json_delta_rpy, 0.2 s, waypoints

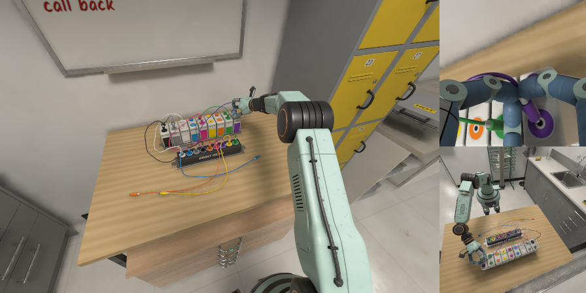R 802 -153 154, 82 30 -50, -32 -48 -82, 2, tips 0 -2 134, 10 8 134, -11 6 131. Base. Camera 49 184 647, 68 -23 -70, -32 -95 0

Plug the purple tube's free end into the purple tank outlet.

{"arm": {"position": {"x": -0.7, "y": -1.2, "z": -6.6}, "grip": 0.00, "thumb": {"thumb_x": 0.0, "thumb_y": 3.8, "thumb_z": -3.0}, "index": {"index_x": -5.7, "index_y": -4.9, "index_z": -4.0}, "middle": {"middle_x": 1.2, "middle_y": -0.1, "middle_z": -0.6}}}
